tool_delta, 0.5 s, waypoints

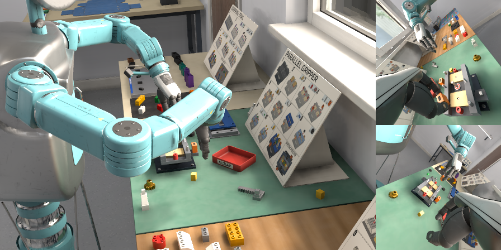R 2 639 1204, 0 100 0, -13 0 99, 18, tips 15 24 124, 15 70 126, 6 43 74. L -91 649 1450, 4 100 -3, -62 4 78, 7, tips 15 -32 124, 16 -64 125, 7 -45 63. Base. Camera 773, -3 42 91, 100 6 0

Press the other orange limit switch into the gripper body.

R500501500500500500499t500500500i500500500m501501499 L555510508500503541493t501487496i502513496m500500500
